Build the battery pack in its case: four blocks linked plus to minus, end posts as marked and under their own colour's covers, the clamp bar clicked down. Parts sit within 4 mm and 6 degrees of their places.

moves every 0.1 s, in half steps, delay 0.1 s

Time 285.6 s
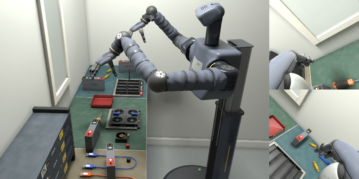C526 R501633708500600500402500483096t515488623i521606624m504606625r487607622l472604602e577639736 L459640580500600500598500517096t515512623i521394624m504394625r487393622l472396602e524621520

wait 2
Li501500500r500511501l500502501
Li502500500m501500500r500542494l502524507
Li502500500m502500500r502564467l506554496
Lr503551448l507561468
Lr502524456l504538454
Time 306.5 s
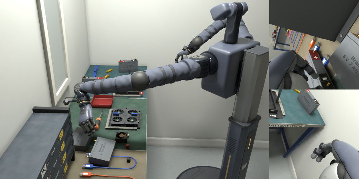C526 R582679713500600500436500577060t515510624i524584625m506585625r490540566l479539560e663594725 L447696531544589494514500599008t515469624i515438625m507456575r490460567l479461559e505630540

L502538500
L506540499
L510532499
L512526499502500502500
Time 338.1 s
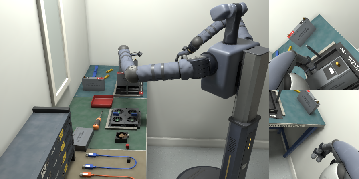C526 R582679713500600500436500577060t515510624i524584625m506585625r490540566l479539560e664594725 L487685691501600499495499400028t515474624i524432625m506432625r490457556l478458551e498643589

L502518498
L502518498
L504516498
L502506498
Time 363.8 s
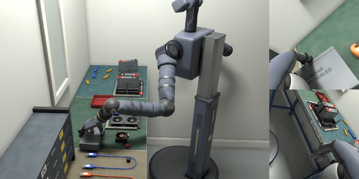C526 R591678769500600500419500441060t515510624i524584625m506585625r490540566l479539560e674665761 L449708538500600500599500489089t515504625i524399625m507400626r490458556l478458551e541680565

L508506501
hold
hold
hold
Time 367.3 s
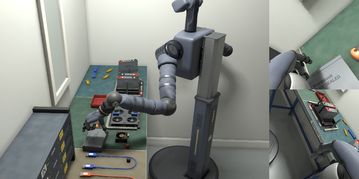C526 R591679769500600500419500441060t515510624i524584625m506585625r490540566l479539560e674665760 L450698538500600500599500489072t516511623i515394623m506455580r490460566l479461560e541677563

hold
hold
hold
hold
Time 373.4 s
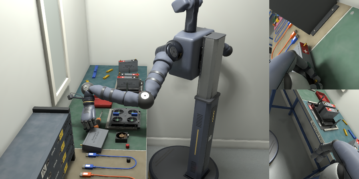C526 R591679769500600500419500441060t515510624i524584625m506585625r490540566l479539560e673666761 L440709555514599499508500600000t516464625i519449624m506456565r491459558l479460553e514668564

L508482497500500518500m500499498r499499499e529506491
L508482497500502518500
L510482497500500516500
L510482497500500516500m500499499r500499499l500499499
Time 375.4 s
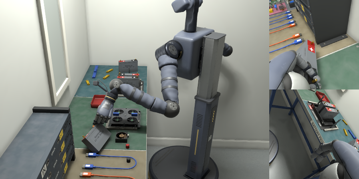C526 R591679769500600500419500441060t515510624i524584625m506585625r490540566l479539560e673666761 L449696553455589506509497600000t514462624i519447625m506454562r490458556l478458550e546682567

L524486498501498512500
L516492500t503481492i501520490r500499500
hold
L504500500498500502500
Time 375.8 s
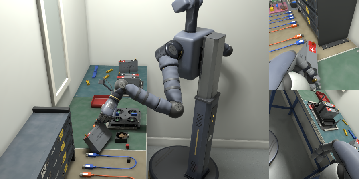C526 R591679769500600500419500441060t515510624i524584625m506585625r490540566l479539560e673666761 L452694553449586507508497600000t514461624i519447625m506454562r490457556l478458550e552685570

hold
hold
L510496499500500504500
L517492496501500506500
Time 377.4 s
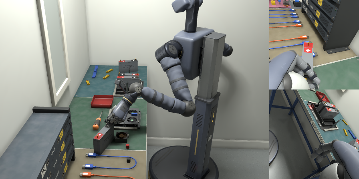C526 R591679769500600500419500441060t515510624i524584625m506585625r490540566l479539560e673666761 L463690548432572513510492599000t511459623i517452623m506455563r490457556l478458551e570688579

L519502494503500508500t504498500i500498500
L517502494503500508500t504488496i502510496m500500501r500500501l500500501
L511502495t504479492i503518492m500500497r500500497l500500497
Lt504477491i503520491l501500497
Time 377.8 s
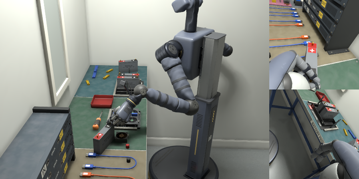C526 R591679769500600500419500441060t515510624i524584625m506585625r490540566l479539560e674666761 L467690548428568514510490599000t513460624i517451625m506457573r490460565l479461559e575689583

Lm500500497r500500497
Lm500500497r500500497l501499498
L500498496l500500498
L500486498t505485494i501510495m500500499r500500499l500500499
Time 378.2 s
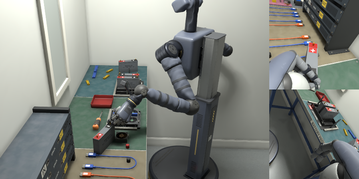C526 R591679769500600500419500441060t515510624i524584625m506585625r490540566l479539560e674666761 L467689547428568515510490599000t512460624i518453624m506457569r490460561l479461555e576689583

L498472498498500498500t504498498i499497499m500500503r500500502l500500502
L496468498499500492500t504507500i498487501m500500506l500501503
L496470496497500486500t503509501i498488501l500500502
L496474498496500480500t502507501m500500502r500500502l500500502e475462447
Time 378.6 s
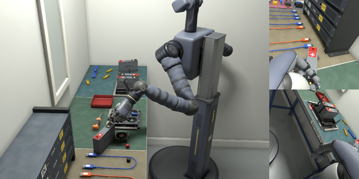C526 R591679769500600500419500441060t515510624i524584625m506585625r490540566l479539560e673666761 L467684547431571514510490599000t514462623i517445625m506457573r490460562l479461557e574687580

L496476498495500473500m500500501r500500502l500500502
L497478494493500471500r500500502
L497480494495500473500r500500502l500500502e454472459
L496484496496500480500e458488476
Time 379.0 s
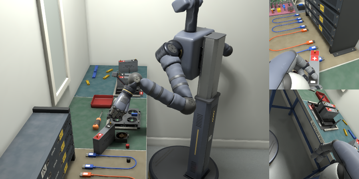C526 R591679769500600500419500441060t515510624i524584625m506585625r490540566l479539560e673665761 L467680546446584510508493599005t515467624i515439625m506457575r490460565l479461559e567678568

L496488500497500488500e467496489
L498494500499500494500e482500496
hold
hold
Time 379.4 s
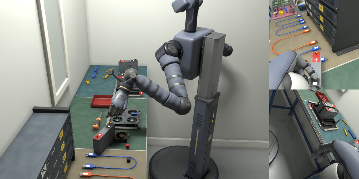C526 R591679769500600500419500441060t515510624i524584625m506585625r490540566l479539560e673665761 L467678545453588509507494600005t515467624i515439625m506457575r490460566l479461560e560676564

hold
L500500500t500505501i500493501m500500503
Lt499518503i500479503m499497520
Lt500533501i503467501m498475542
Lt500538498i505467498m499451545
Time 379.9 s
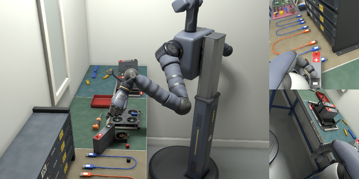C526 R591679769500600500419500441060t515510624i524584625m506585625r490540566l479539560e674665761 L467678545453588509507494600033t514484627i516419628m505453597r490460566l479461560e560676564

Lt501528496i506475496m501443528
Li506487497m502463508
Lm502480500
hold
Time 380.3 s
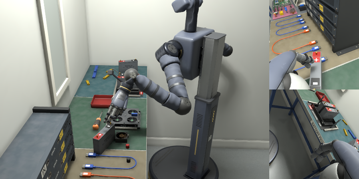C526 R591679769500600500419500441060t515510624i524584625m506585625r490540566l479539560e674666761 L467678545453588509507494600096t515511623i523395624m506398625r490460566l479461560e560676564

Lm500496500
hold
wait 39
L498500498500506498500t500490501i500509501m500506500
L498500496498514496500t500484501i500516501m500512500
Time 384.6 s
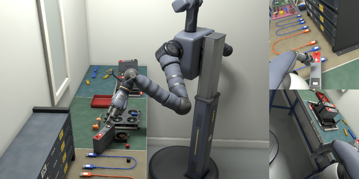C526 R591679769500600500419500441060t515510624i524584625m506585625r490540566l479539560e674666761 L467678545453588510508494599096t515512623i524395624m506394625r490460566l479461560e561676564

L497500492499524494500t500485501m500513500
L497500490499530494500t499488500i500512500m500512500e504500500
L495500489497532494500i500505500m500511500e495510506
L495502491495534491500i500504500m500505500e498502500
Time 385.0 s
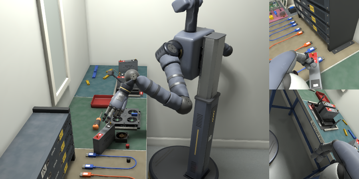C526 R591679769500600500419500441060t515510624i524584625m506585625r490540566l479539560e674666761 L466678544459590516523494597071t515495624i524411625m506408625r490460566l479461560e561675564

L495502489495536491500t500498500i500502500m500505500e503490494
L495502489495534493500t501494500i500503500m500501500l500500499e496496496
L495500489495534493500t500499500i500501500m500502500e488506501
L495500491495536493500t500501500e488500497
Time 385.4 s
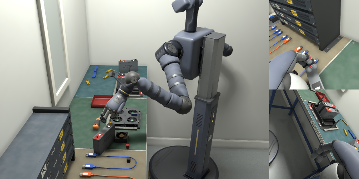C526 R591679769500600500419500441060t515510624i524584625m506585625r490540566l479539560e673666761 L466678542470593522548495588060t515490624i524416625m506415625r490460566l479461560e561675563

L495502491495536493500
L495502491492534495500l500500501
L495500491492534495500e488496495
L495500491492534495500e478504500
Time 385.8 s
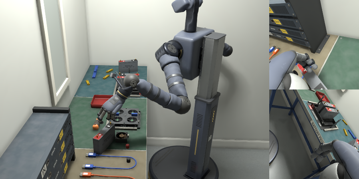C526 R591679769500600500419500441060t515510624i524584625m506585625r490540566l479539560e673666761 L465679540482595524572496569060t515491624i524416625m506415625r490460566l478461560e558673562

L495502491492534495500e482500496
L495502491490534495500
L497502492490534497500
L497502492492536497500
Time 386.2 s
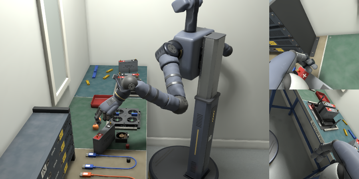C526 R591679769500600500419500441060t515510624i524584625m506585625r490540566l479539560e673666761 L464679538491597522586497551060t515491624i524416625m506415625r490460566l478461560e555672560

L495500493492536499500e480496496
L495500493490534499500e472506501
L497502492490534499500
L497502494492534499500
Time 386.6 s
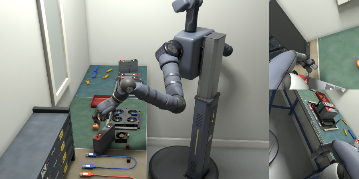C526 R591679769500600500419500441060t515510624i524584625m506585625r490540566l479539560e673665761 L463679536497598517596498526060t515491624i524416625m506415625r490460566l478461560e551671559

L497502492492534499500
L497502492490536501500
L497502494490536501500
L497502494492534501500
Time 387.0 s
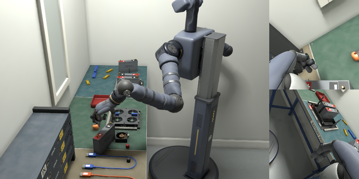C526 R591679769500600500419500441060t515510624i524584625m506585625r490540566l479539560e674666761 L463680534502600510600499496060t515491624i524416625m506415625r490460566l478461560e548668557

L497500494492534503500
L499502492492534503500
L499506492492532503500
L499514494494528503500
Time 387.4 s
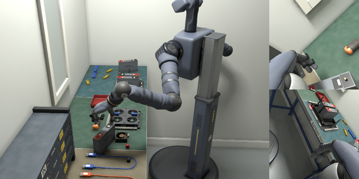C526 R591679769500600500419500441060t515510624i524584625m506585625r490540566l479539560e674666761 L462681532501600503595500470060t515491624i524416625m506415625r490460566l478461560e545665556

L498522498496518502500
L498524498498510502500
L500516498
hold
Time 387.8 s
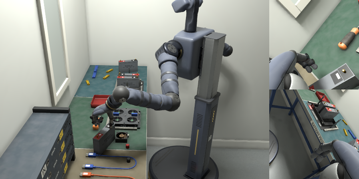C526 R591679769500600500419500441060t515510624i524584625m506585625r490540566l479539560e674666761 L462685531500600500591500459060t515491624i524416625m506415625r490460566l478461560e544666556

L500500500500500500500
hold
L500500502t500496500i500504500m500504500
L500510502t500495500i500505500m500505500
L502520500t500495500i500505500m500505500
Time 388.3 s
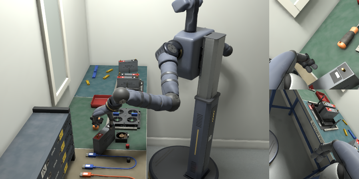C526 R591679769500600500419500441060t515510624i524584625m506585625r490540566l479539560e673666761 L462686531500600500591500458057t515489624i524418625m506417625r490460566l478461560e544667556

L502526500500502500500t500496500i500505500m500505500
L500526500t500496500i500505500m500505500
L500524500t500496500i500505500m500505500
L502522500500502498500t500496500i500505500m500505500
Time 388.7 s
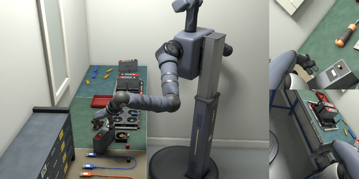C526 R591679769500600500419500441060t515510624i524584625m506585625r490540566l479539560e673666761 L462690531500600500590500457047t515485624i524424625m506423625r490460566l478461560e545668557

Lt500496500i500505500m500505500
L500502500t500496500i500505500m500505500
Lt500496500i500505500m500505500
Lt500496500i500501500m500505500
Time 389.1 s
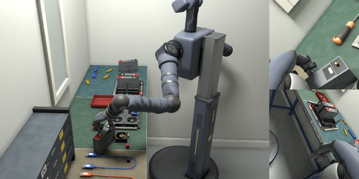C526 R591679769500600500419500441060t515510624i524584625m506585625r490540566l479539560e674666761 L462693532500600500590500457035t515479624i524430626m506429625r490460566l478461560e545669558

Lt500496500i500499500m500499500
Lt499500500i500501500m500501500
Lt501487497i499509498m500508497r500499499l501500498
Lt502473492i498516496m500516495r500500497
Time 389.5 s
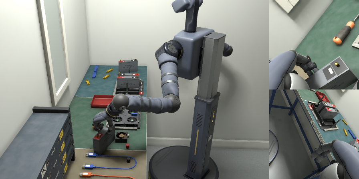C526 R591679769500600500419500441060t515510624i524584625m506585625r490540566l479539560e674666761 L462693532500600500590500457031t515476624i524431626m506431626r490460566l478461560e545669558

Lt504463486i498520494m499519492l501500497
Lt504464486i498519494r500500497
Lt504463485i497520493m499519492r500500497l501500497
Lr500500497
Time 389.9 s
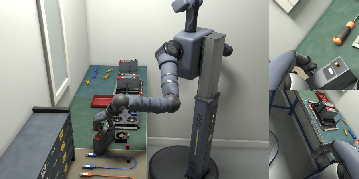C526 R591679769500600500419500441060t515510624i524584625m506585625r490540566l479539560e674666761 L462693532500600500590500457028t515475624i524432625m506432625r491460562l479461557e545669558

L500496500r500500497l501499498
L500480498r500500497l500500498
L500456500
L500422504r499499498l500500498
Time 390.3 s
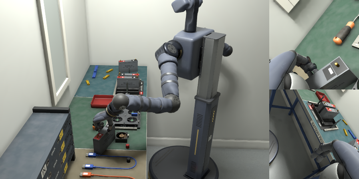C526 R591678769500600500419500441060t515510624i524584625m506585625r490540566l479539560e674666761 L462692531501600500590499457028t515475624i523432625m507432625r491460559l479461554e545669557

L501390510
L505382529500504502500
L507394547500508500500r500499499l500499499
L511418567500512500500
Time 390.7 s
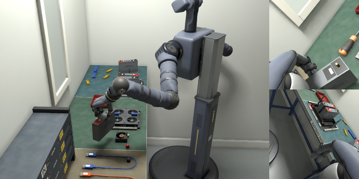C526 R591678769500600500419500441060t515510624i524584625m506585625r490540566l479539560e673665761 L462671535500600500589500455028t515475624i523432625m507432625r490459558l479461552e543662554

L514440586500516500500
L516464600500518500500r500499499l500499499
L518482606500518500500
L517490608502518500500e509516507
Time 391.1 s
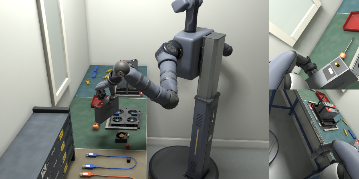C526 R591678769500600500419500441060t515510624i524584625m506585625r490540566l479539560e673665761 L466661557500600499582499443028t515475624i523432625m507432626r490458556l478459551e542662554

L518492606502520500500r499499499l500499500
L516494606502520500500
L516494606502520500500
L518494606502520500500
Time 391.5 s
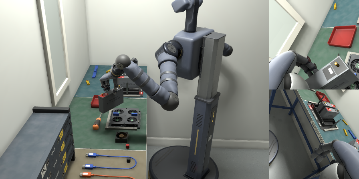C526 R591678769500600500419500441060t515510624i524584625m506585625r490540566l479539560e674665761 L468661577500600499574499433028t515475624i523432625m507432626r490457556l478458551e543664555

L517492608502518500500
L515492608502518500500
L516492606502520500500
L516492604500520500500e463482492
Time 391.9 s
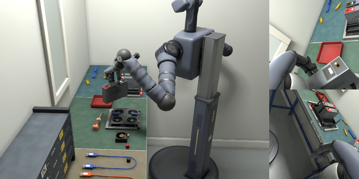C526 R591678769500600500419500441060t515510624i524584625m506585625r490540566l479539560e674665761 L472661604500600499562499421028t515475624i523432625m507432626r489457556l478458551e537665556

L516492606500518500500e457476492
L516492606502518500500e446472495
L516492606502520500500e436466496
L516492606502518500500e428456501
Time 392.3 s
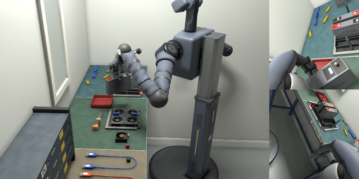C526 R591679769500600500419500441060t515510624i524584625m506585625r490540566l479539560e673666761 L476661627501600499549499413028t515475624i523432625m507432625r489457556l478458551e525658555

L514492606502518500500
L514492606502518500500
L515492608502518500500
L515490608502520500500
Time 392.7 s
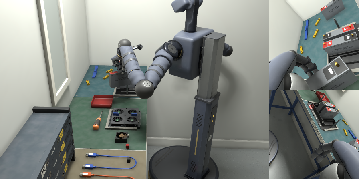C526 R591679769500600500419500441060t515510624i524584625m506585625r490540566l479539560e674665760 L479661651501600499536498407028t515475624i523432625m507432625r489457556l478458551e506644558

L513490608502520502500
L513490608504518502500t503464485i499520494
L514492606504518500500
L512492606502518500500
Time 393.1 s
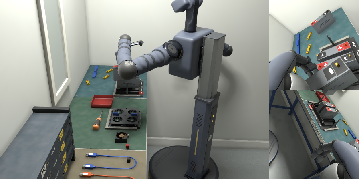C526 R591679769500600500419500441060t515510624i524584625m506585625r490540566l479539560e674665760 L483661674501600499521499402028t515475624i525433626m507432626r489457556l478458551e486622571

L511490608502518502500
L511488610504518502500e449408611
L511490610504518500500e462416617
L513490608502518500500e472426620
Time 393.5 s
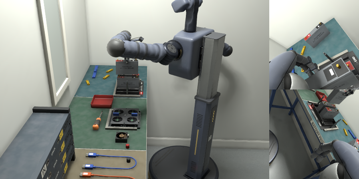C526 R591679769500600500419500441060t515510624i524584625m506585625r490540566l479539560e674665761 L486662694501600498509498400028t514475624i525433626m507432626r489457556l478458551e475606589

L512494604502518502500e482442617
L508514585504514502500e486470597
L504540561504510500500
L499562530
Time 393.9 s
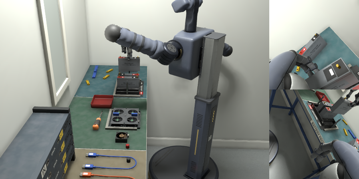C526 R591679769500600500419500441060t515510624i524584625m506585625r490540566l479539560e673666761 L489666714501600498496498400028t514475624i525433626m507432626r489457556l478458551e470594614

L495574510504500502500t505463485i496518494
L496560502
L498536502
L498512502
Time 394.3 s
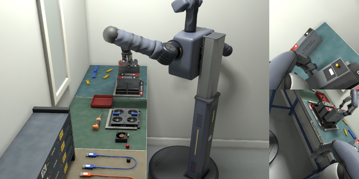C526 R591679769500600500419500441060t515510624i524584625m506585625r490540566l479539560e674666761 L489681717501600499495499400028t514475624i524432626m507432626r489457556l478458551e467598623

L500498500
hold
hold
hold
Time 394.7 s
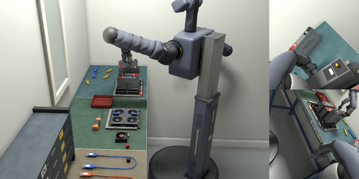C526 R591679769500600500419500441060t515510624i524584625m506585625r490540566l479539560e674665761 L488683717500600499495499400028t514475624i523432626m507432626r489457556l478458551e467600624

hold
hold
L502490500
hold
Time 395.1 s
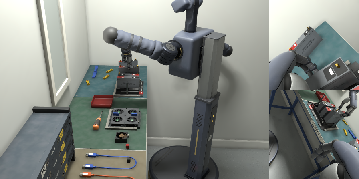C526 R591679769500600500419500441060t515510624i524584625m506585625r490540566l479539560e674666761 L488683717500600499495499400028t514475624i523432626m507432626r489457556l478458551e467600624

hold
hold
L500494498500498500500t506463484i498519493m498520491
L500498496500496502500
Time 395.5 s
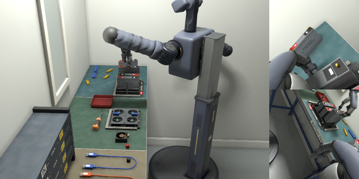C526 R591679769500600500419500441060t515510624i524584625m506585625r490540566l479539560e674666761 L488683717500600499495499400028t514475624i523432626m507432626r489457556l478458551e467599624

L500508496500496502500
L502516498m500518492
L502520500
L502522500
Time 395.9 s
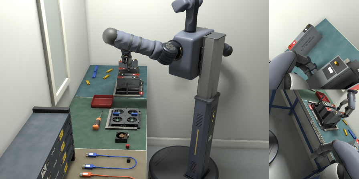C526 R591679769500600500419500441060t515510624i524584625m506585625r490540566l479539560e673665761 L488687717499600500498500400028t516475624i524432626m505433626r489457556l478458551e466602625

L504526496e498510516
L505534492t504464485m500520491e498510516
L502514500e499504508
L502500498e501502506
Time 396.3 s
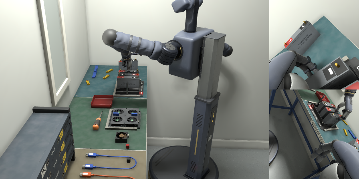C526 R591679769500600500419500441060t515510624i524584625m506585625r490540566l479539560e674666761 L488692717500600500498500400028t515475624i524432625m505432626r489457556l478458551e465603627

Le502498504
hold
hold
hold
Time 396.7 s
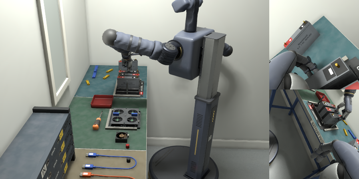C526 R591679769500600500419500441060t515510624i524584625m506585625r490540566l479539560e674666761 L488692717500600500497500400028t515475624i524432625m505432626r489457556l478458551e465603627

hold
hold
hold
hold
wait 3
